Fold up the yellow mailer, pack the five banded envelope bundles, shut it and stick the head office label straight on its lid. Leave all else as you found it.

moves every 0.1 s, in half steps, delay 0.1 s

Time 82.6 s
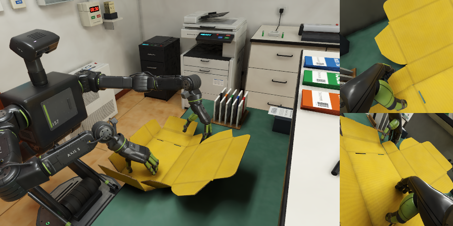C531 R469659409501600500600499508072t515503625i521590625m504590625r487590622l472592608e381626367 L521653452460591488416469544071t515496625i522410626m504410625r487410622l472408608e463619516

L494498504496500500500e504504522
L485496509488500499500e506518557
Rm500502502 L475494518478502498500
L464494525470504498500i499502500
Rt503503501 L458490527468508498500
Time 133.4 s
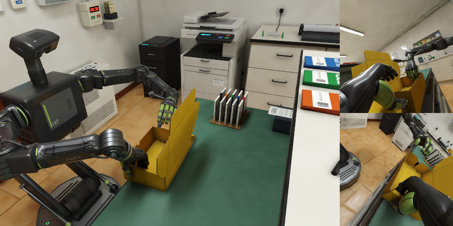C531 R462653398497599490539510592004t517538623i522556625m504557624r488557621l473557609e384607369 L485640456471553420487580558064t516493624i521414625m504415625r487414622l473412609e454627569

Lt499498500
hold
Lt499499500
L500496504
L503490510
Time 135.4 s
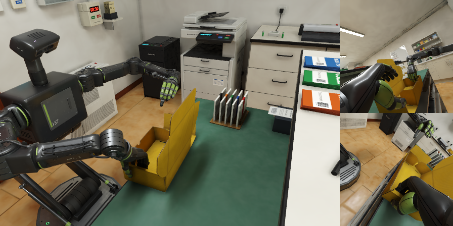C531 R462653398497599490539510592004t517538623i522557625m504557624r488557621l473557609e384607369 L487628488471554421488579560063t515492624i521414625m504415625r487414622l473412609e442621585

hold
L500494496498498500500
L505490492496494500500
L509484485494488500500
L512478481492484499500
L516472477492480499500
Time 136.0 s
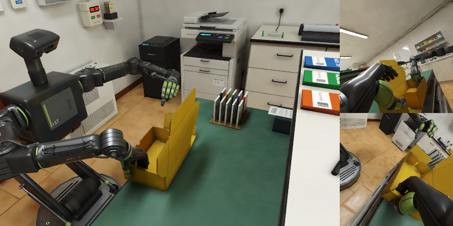C531 R462653398497599490539510592004t517538623i522557625m504557624r488557621l473557609e384607369 L489626485476552418484581556063t515492624i521414625m504415625r487414622l473412609e442621585

L522468476490474501500
L524468476490470501500
L526468476492468503500
L526470478494466506500e496494506
L525474482495464508500
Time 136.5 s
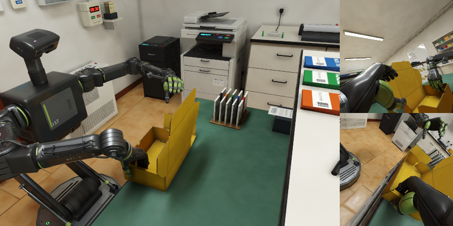C531 R462653398497599490539510592004t517538623i522557625m504557624r488557621l473557609e384607369 L497618478498544410469585543063t515492624i521414625m504415625r487414622l473412609e442621586

L523482488499462510500
L521492494505462512500
L516500499509464513500
L508508503511466515500
L502518506515468517500e492504505
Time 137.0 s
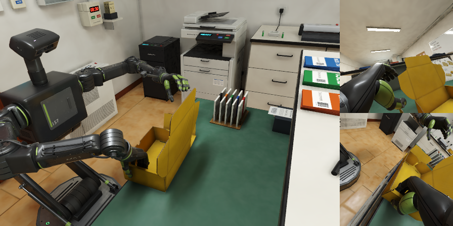C531 R462653398497599490539510592004t517538623i522557625m504557624r488557621l473557609e384607369 L504616477523549416447579531063t515492624i521414625m504415625r487414622l473412609e440620588

L493528510521470518500e496502506
L485536513525474518500e494500506
L481534517525478518500e496500504
L477538518527482518500e496500504
L472538520525486516500e496500504
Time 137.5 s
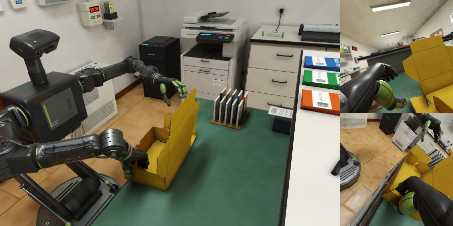C531 R462653398497599490539510592004t517538623i522557625m504558624r488557621l473557609e384607369 L501626481532569435427561529063t515492624i521414625m504415625r487414622l473412609e438620589

L472536522523488514500e496500502
Rt501531484r500498499 L472530520521490512500
L477524516519494510500
L481518513515496507500
L487510507510498505500
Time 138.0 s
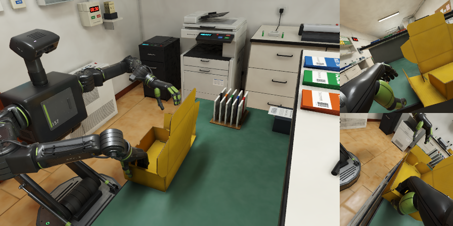C531 R462653398497599490539510592004t517538623i522557625m504558624r488557621l473557609e384607369 L494635487528584453417546533063t515492624i521414625m504415625r487414622l473412609e437620590

L494504504
L498500500502500500500
L498498500
hold
hold
L500512496500492498500
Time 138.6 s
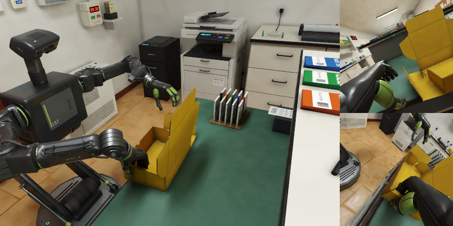C531 R462653398497599490539510592004t517538623i522557625m504558624r488557621l473557609e384607369 L492636488527586456417544534063t515492624i521414625m504415625r487414622l473412609e437620590

L502530494498482498500i500499500m500499500r500499500l500499500
L503546488498474496500
L503558486498468494500
L504562478498470494500
L502562472500474494500
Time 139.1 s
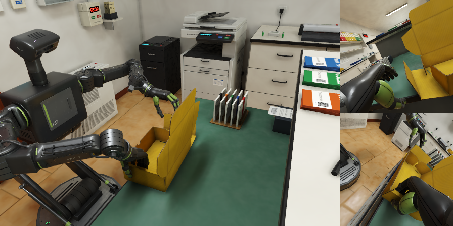C531 R462653398497599490539510592004t517538623i522557625m504558624r488557621l473557609e384607369 L494646486537584461413546517063t515492624i521414625m504414625r487414622l473411609e442624585

L501554466500480496500
L501544464500486496500t500502500i500499500m500499500r500499500l500499500
L501524462501492490500
L499504462499500486500t500501500
L498484470499512488500
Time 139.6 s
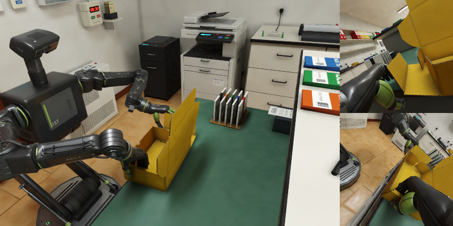C531 R462653398497599490539510592004t517538623i522557625m504558624r488557621l473557609e384607369 L495659477548581468414552502065t515493624i521413625m504413625r487413622l473411609e451635571

L498470480499522490500
L499462486499530492500
L497460484500536498500t500499500
L498462480502536504500
L498462476503536508500m500499500r500499500
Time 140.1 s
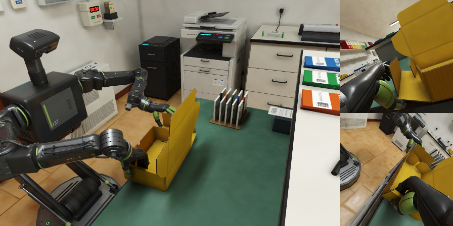C531 R462653398497599490539510592004t517538623i522557625m504558624r488557621l473557609e384607369 L495652471546577457421558520066t515494624i521413625m504413625r487413622l473411609e450632574

L496464470507532511500t501500500e506460498
L495468463509528513500t502501500i501498500m500498500r500498500l500498499
L493474457515522513500
Rr500500501 L491480455519518512500t504500501i501499500m500498500r500498500l499497499
L489486459518516505500
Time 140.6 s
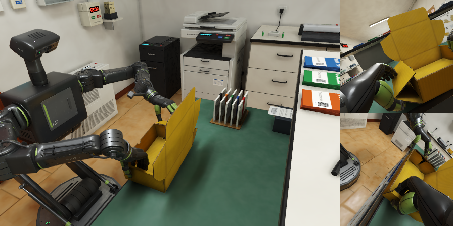C531 R462653398497599491539510592004t517538623i522557625m504557624r488556621l473557609e384607369 L494644462525585453425548546071t512497624i521411625m504411625r487411622l474412609e452623572

L487492463514514503500t505498501i500499500m500499500l499496499
Rr500497499 L490496471512512503500
L494496479508508503500t506496500l500498499
L495496488504504500500t504498500i500501500
L496496496502500500500t502494500i499503500m500502500
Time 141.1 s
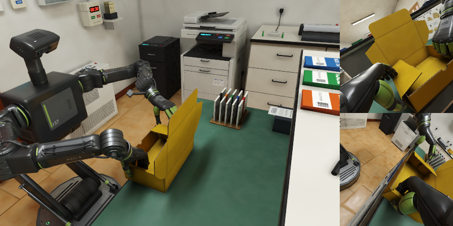C531 R462653399497600491539510592004t517538623i522557625m504557624r488556621l473557609e384607369 L492642454517591461431539561074t514499624i521410625m504409625r487410622l473409608e457618563

Lt501489500i499505500m500503500
Lt501492500i500503500m500502500
Li500501500
Lt501499500i500499500m500499500
L498498498500502500500
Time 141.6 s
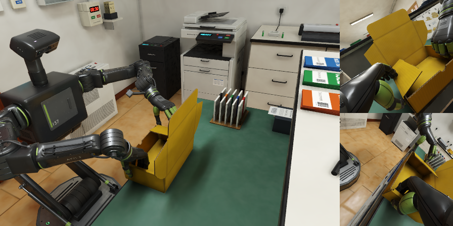C531 R462653399497600491539510592004t517539623i522557625m504557624r488556621l473557609e384607369 L491642453517591462431538561065t514493624i521413625m504412625r487410622l473411609e457618563

L498498498502508498500t501501500i500498500
L498498498504516494500t502501500l499497499
L496498498507524492500t502502500r500501500
L494500496507532492500t502500500i500501500m500502500r500502500l499499500
L494502496507534490500
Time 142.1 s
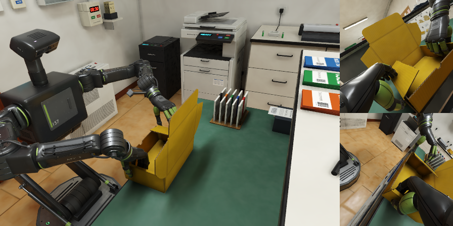C531 R462653399497600491539510592004t517539623i522558625m504558624r488556621l473557609e384607369 L491642453515592463440538570068t514495624i521411625m504411625r487410622l473411609e457617563

L494502496505534490500t501497500m500501500r500503500l499501500
L494504496501536492500t501491500i500505500m500501500r500506500l500502500e498496502
L496504496499536492500t501485500i500507500m500503500l500505500
L496504496497534492500t501484499i500508500
L496506494496536494500
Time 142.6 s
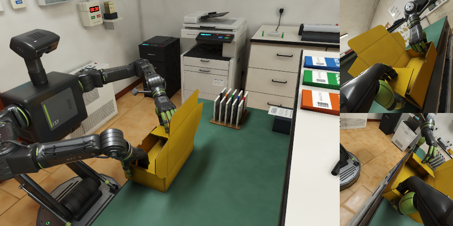C531 R462653399497600491539510592004t517539623i522558625m504558624r488556621l473557609e384607369 L490643452510592461470540587059t515489624i521415625m504413625r487416622l473414609e457617564

Rt500530484i498484493 L498506494498536496500t501491499i500506500m500505500r500506500l500505500
L496506494498538498500t501494500m500505500
L496506494498538500500t500499500i500502500r500503500l500502500
L496508494500536500500t500505501i500499500m500501500r500498500l500498500
L496510494502536500500t500507500i501497500r500497500l500497500
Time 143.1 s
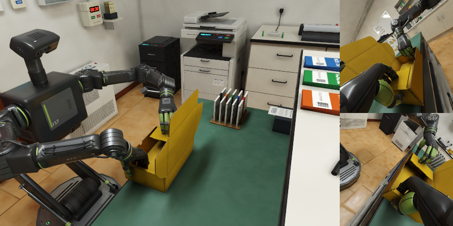C531 R462653399497599490539510592003t516539623i519558625m504558624r488556621l473557609e384607369 L489644451499590457502543590044t515480624i520422625m504419625r487422622l473420609e459624559

L498510496502538500500t500506500i501498500
L498512496504538498500t500504500
L498512496508534497500t500498500i500501500r500505500l500505500
L498512496514526495500t500492500i500503500m500501500
L498512498521516492500t500490500i500504500m500502500
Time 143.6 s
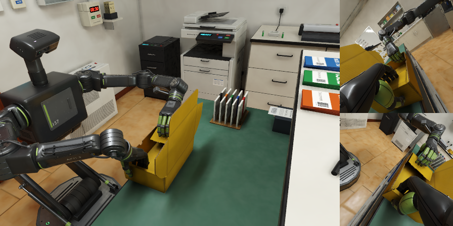C531 R462653399497600491538510592003t516539623i519558625m504558624r487556622l473557609e384607369 L489647449486591461533541585052t515487624i521420625m504418625r487420622l473418609e462628545

L498512498529506488500e506462470
L498512496535502485500i500504500m500502500r500502499l500502500
L500514496535500485500t500496500i500505500m500503500r500502499l500503500
L502514496533498485500t500496499r500502500
L504510498529498486500t500495499i500504500m500503500l500503500
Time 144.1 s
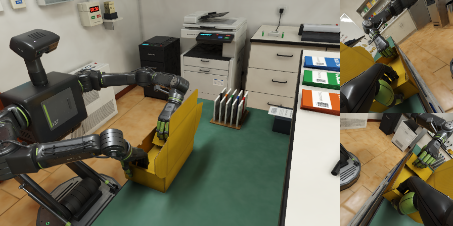C531 R462653399497600491538510592003t516539623i519558625m504558624r487556622l473557609e384607369 L489650449493599486542515589041t515479624i521424625m504421625r487425621l473424609e464619536

L504508500523498488500t500495499m500503500
L504508502517496489500i500503500
L504504502513498493500t499496500i499504500m500502500r500501500l499502500
L502502502m500502500
Lt499497500l500502500
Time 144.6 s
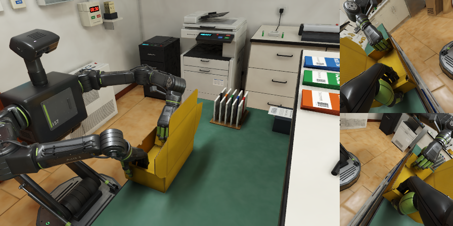C531 R462653399497600491538510592003t516539623i519558625m504558624r487556622l473557609e384607369 L491652450502600505542494591033t516475624i521427625m504425625r487426622l473427609e464614530

Rt501529485r501496498 Lt500495499i500504499m500502500r500501500l500502500
Lt500493499i500505499m500503500l500503500
L502500502502498498500t500492499i500506499r500501500
L500502502504498496500t500492498m500503499r500501500
L500502502506498496500t500491498i500507499m500504499r500502500l500501500
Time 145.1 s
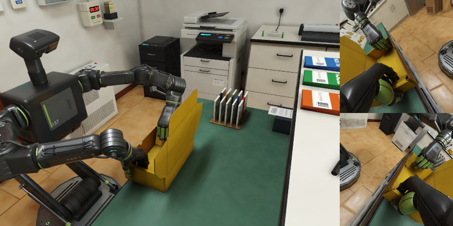C531 R462653399497600491538510592003t516539623i519558625m504558624r488556621l473557609e384607369 L491652450503600507541493591029t515473624i521429625m504427625r487428622l472430609e464614530

L502502504506498496500t500490497i500507498m500504499l500501500
L502502506t500490498i500508499r500502500
L503502508496500504500t500490497i499508498m500504499r500502500l500501500
L503502508485504509500t501490497i499508498l500501500
L503500510477506512500t501490498i500509498m500505500r500502500l500502500
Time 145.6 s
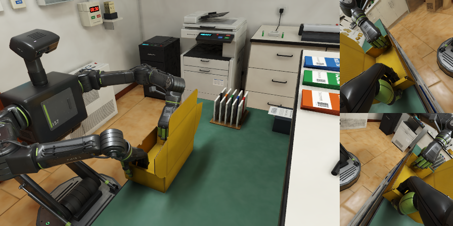C531 R462653399497600491538510592003t516539623i519558625m504558624r488556621l473557609e384607369 L491652451504600509540490591019t515467622i521433625m504431624r487430622l472431609e464614531

L505498510473506512500t501490498i500510498r500502499
L505500508477504510500t501490498i500512497m500506499r500503499l500502500
L503500508483502507500t500489496i499514496m500508497l500503500
L502500504492502503500t500488496i499516495m500509497
Lt500487496i499517495m500509497
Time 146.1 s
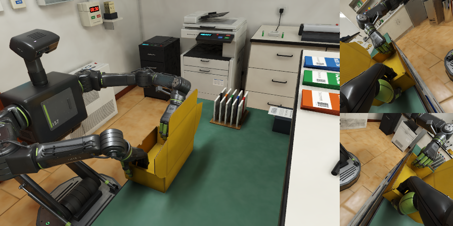C531 R462653399497600491538510592003t516539623i519558625m504558624r488556621l473557609e384607369 L492652452494599488544513589016t516463622i521433625m504432625r487432621l472434609e464621536

Lt501486495r501503500l501502499
Lt501484494i500517494m501509496l501502499
hold
L502498504498498502500t501482493i499518494m500510496r500503499l500501500
L502496504492498505500e499500510
L502494506488500505500t501480492i499519494r500504499
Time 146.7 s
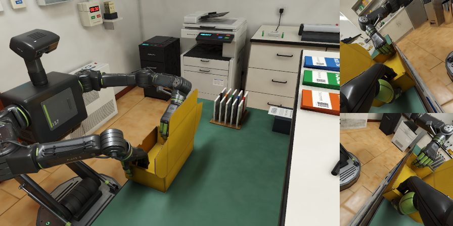C531 R462653399497600491538510592003t516539623i519558625m504558624r488556621l473557609e384607369 L492652452493599486544516588014t516463622i521434625m504434625r488433621l473435609e464621536

L502494504492500503500t502479491i500519493
Lt502477491i500520493m501510497
hold
hold
L500496502504498496500t502477489i498521492m501511495r500504499l500502500
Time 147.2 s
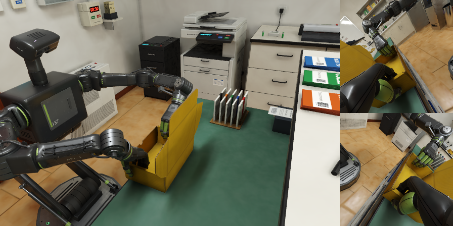C531 R462653399497600491538510592003t516540623i519558625m504558624r488556621l473557609e384607369 L492652453490598482544521587013t516463623i522435625m504434625r488434621l472435609e464622538

Rt500528486i501483493r500497499 L500496500508498495500
L500498498515500491500
L498500498521500488500
L498500498523498488500t501477490i500520492m500510496l500502500
Rt500528486i499484494 L500502500523498490500
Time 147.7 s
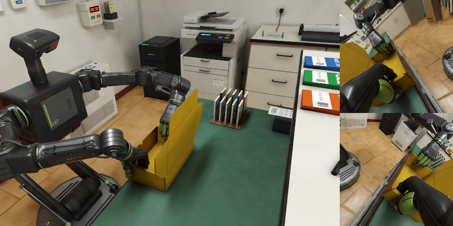C531 R462653399497600491539510592004t516540623i522558625m504558624r488557621l473557609e384607369 L492652452498600494545506589014t515464623i520436625m505435624r488435621l472436609e464618535

Li500518494m500508498r500502500l500502500
L502502504502498500500t502474489i500518494m500508497
L504502506487498507500
L503502508477500510500
L503500508479500510500
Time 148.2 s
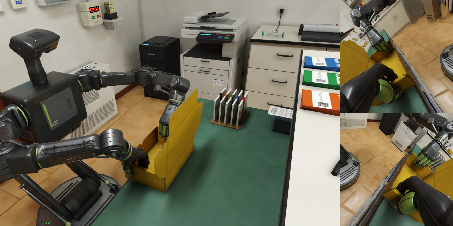C531 R462653399497600491539509592004t516540623i522559625m504559624r488557621l473557609e384607369 L492652452497600494545507589014t515465623i521436625m504436624r487435621l472438609e464617534

L504500506485500509500
L502498504492498505500i499519493r500504499
hold
hold
hold
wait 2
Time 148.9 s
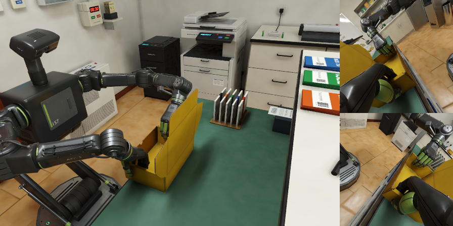C531 R462653399497600491539510592004t516540623i522559625m504559624r488557621l473557609e384607369 L492652453492598485545517588013t515464623i520436625m504435624r487435622l472436610e464621537

hold
hold
Lt501476490l501503499
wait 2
Lt501479491i500518493l500503499
Lt501481492i500517494m500508497
Lt500490497i500509498m500504499r500502500l500501500
Lt500499500i499500500m501500500r500499500l501500500
L502498502500498498500t500502500i500498500m500498500r500498500l500498500
L502500500502498498500
L500504500510500495500l500499500
Rt500527487i498483493r500496498 L498510498521500488500
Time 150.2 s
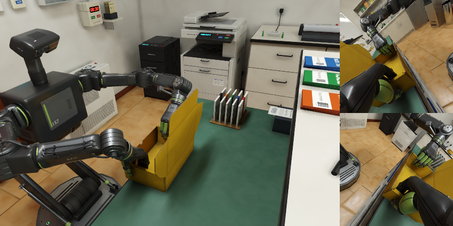C531 R462653399497600491539510592004t516540623i522559625m504559624r488557621l473557609e384607369 L492652453493599485544517588018t515466623i520433626m504433625r487433622l472435609e464621537

L496514496529500484500
L496514498531500484500e500468468
L500516500529498484500i501503499m500501500l500501500
L500516502527498486500t501495499i500506499m500502500r501502499
L502516504521500490500t502488497i500510498m500504499
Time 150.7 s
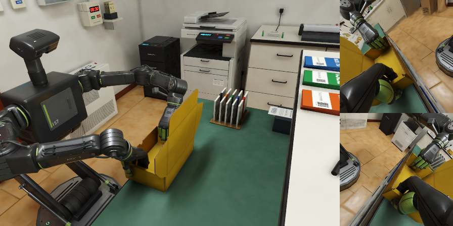C531 R462653399497600491538509592004t516540623i521559625m504559624r487557621l473557609e384607369 L492655452505599509545490589021t515467623i521431626m504431625r487432622l473434609e464614530

L504514506512500495500t503477492i500515496m501508498r501503499
Lt504471487i500518494m501510497
Ri499482492m500495498 Li499518494
Lt503471487
Li499517495
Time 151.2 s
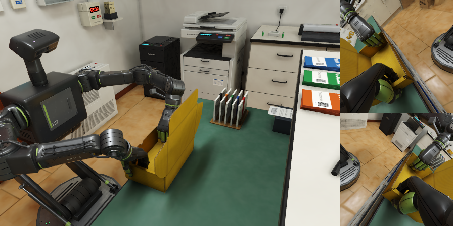C531 R462653399497600491538509592003t516540623i520559625m504559624r487557621l473557609e384607370 L492655452510598517545481587018t516466623i521433625m504432625r488433621l473435609e464613527

Lr500502500
hold
hold
L502512506508498499500
L502512506512498495500
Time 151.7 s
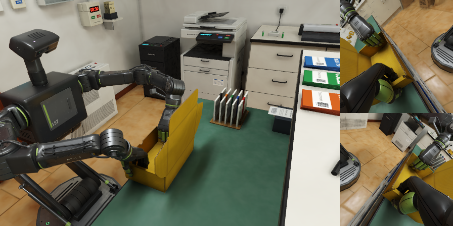C531 R462653399497600491538510592003t515540623i519559624m504559624r487557621l473557609e384607370 L492655452510598517545481587016t515464623i521434625m504432624r488434621l473435609e464613527

L502512506517500491500
Rt501526487i501481493m500496499 L502514506521500492500
L501512508523498490500
L503512510523498490500r500502500
L503510508521500492500
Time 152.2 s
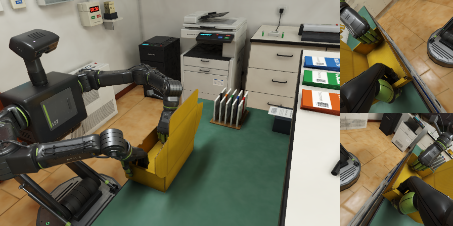C531 R462653399497600491538509592003t516540623i519559625m503559624r487557621l473557609e384607370 L492655452516594529542467584012t515462622i521436624m504435623r488435621l473435609e463610522

L502506506515500493500i499514496m500506499r500502500l500502500
Lr500503499
Li499515495
Lm500507498
hold
hold
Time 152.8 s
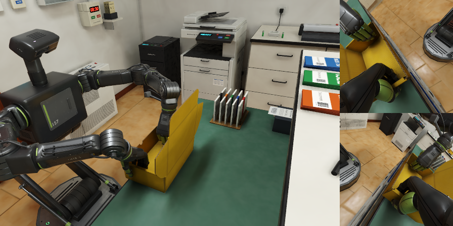C531 R462653399497600491538509592003t516540623i519559625m503559625r487557621l473557609e384607369 L492656453519591537541458581007t515459621i520438624m504436624r488437621l473437609e463608519

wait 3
L503506508502498500500
Lt503480491i500513496
L503506508502500500500t502486494i500510498m500505499r500501500
Lt501495498i500503499m500502499
L502506506500498500500t500501500i500499500m500499500r500499500l500499500
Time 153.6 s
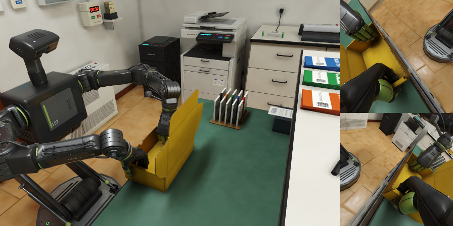C531 R462653399497600491538509592003t516540623i519559625m503559625r487557621l473557609e384607369 L492655453518592536542460581007t515459622i521437625m504436624r488437621l473437609e463609520

L502502506494498502500
L502498506488500505500
L502492506481500511500
L502486504475500514500t500506503i500498501m500497502r500502501e504508532
L500484502473500514500t500502501i500501500m500499501
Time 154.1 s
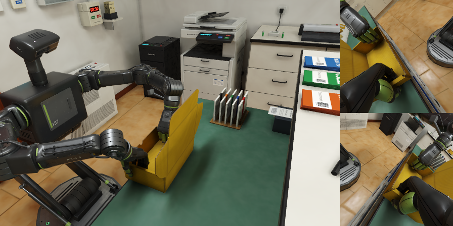C531 R462653399497600491538510592003t516540623i519559625m503559625r487557621l473557609e384607369 L493655453513596525543472586011t515461622i521435625m504434624r488435621l473436609e463611524

Rt500526487i501481492m501496498r501497499 L498486502477500510500t501495499i500504499m500501500r500501500
L498490502487500507500t502482493i500511497m500506498r500503499
L500494500494500504500t502481492i500510497m500506498r500504499
L498496498496500502500t503476488i500514495m500507498r500504499
Ri500483493 L498496500498500502500r500505499
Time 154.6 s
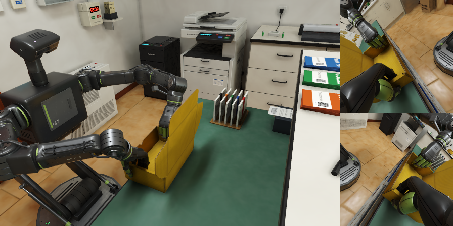C531 R462653399497600491538510592003t516540623i520558625m504558624r488557621l473557609e384607369 L493653453506599511545488589005t516458622i521438624m504437624r488437621l473436609e464613530

L498496500498500502500i499514495l500501500
Lm500506498l500502500
Lt503477488i499515495r501505498
hold
Lt503476488
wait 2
L498504500
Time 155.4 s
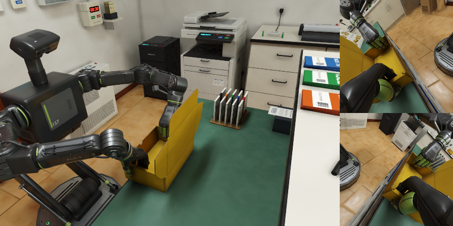C531 R462653399497600491539510592004t516540623i521558625m504558624r488557621l473557609e384607369 L493653453505599509545490589004t516458622i521439624m504438624r488438621l473438609e464613530

L498510500
hold
hold
hold
R492510499 L496504500 B501500500
R490510499 L492504499 B503501500
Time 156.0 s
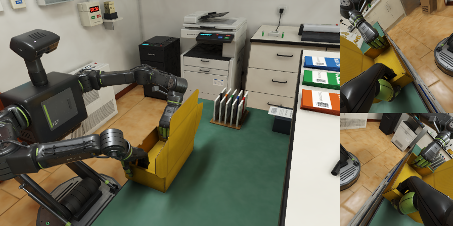C531 R462653399497600491539510592004t516540623i521558625m504558624r488557621l473557609e384607369 L492653453505599509545490589004t516458622i521439624m504438624r488438621l473438609e464614530

R486510501 L490504501 B504501500
R486510501 L488504503 B505501500
R482510501 L486504503 B506501500
R480510502 L484504503 B508502500
R478510502 L480504502 B509502500
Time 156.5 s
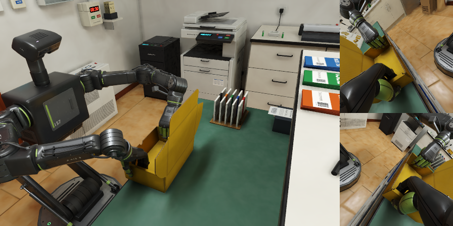C531 R462653399497600491539510592004t516540623i521558625m504558624r488557621l473557609e384607367 L492653453505599509545490589004t516458622i521439624m504438624r488438621l473438609e466614532

R476510502 L480504504 B510502499
R474510504 L478504504 B511503499
R472510504e481496488 L476504504 B512503500
R470510504 L474504504 B513503500
R470510504 L471504506 B513503500
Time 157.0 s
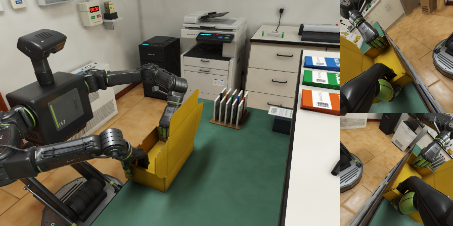C531 R462653399497600490539510592004t516540623i521558625m504558624r488557621l473557609e385607363 L493653453505599509545490589004t516458622i521439624m504438624r488438621l473438609e472614535

R468510504 L471504506 B514503500
R467510506 L469504506 B515503500
R465510505 L469504506 B515504500
R466510503 L467504506 B516504500
R465510505 L469504506e496494520 B516504499
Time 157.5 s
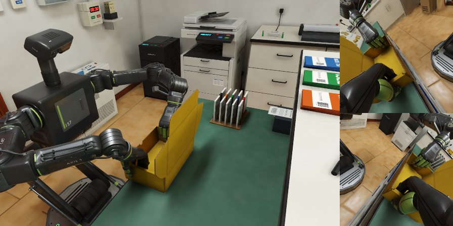C531 R462653399497600491539510592004t516540623i521558625m504558624r488557621l473557609e387607358 L493653453505599509545490589004t516458622i521439624m504438624r488438621l473438609e479615538

R465510505 L469504506 B516504499
R466510503e479496492 L467504506 B516504500
R466510503 L467504506 B516503500
R467510506 L469504506 B516503500
R468510504 L469504506500498500500 B516504500
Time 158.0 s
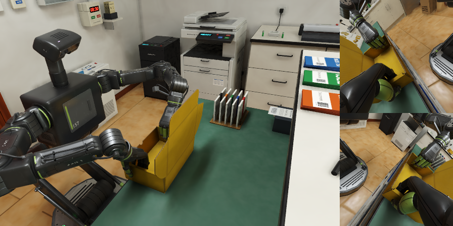C531 R462653399497600491539510592004t516540623i521558625m504558624r488557621l473557609e388606353 L493653453505599509545490588004t516458622i521439624m504438624r488438621l473438609e487614540

R468510504 L470504504 B515504500
R470510504 L471504506 B514503500
R472510504 L473504506 B514503500
R472510504 L474504504 B514503500
R474510502 L476504504 B513503499
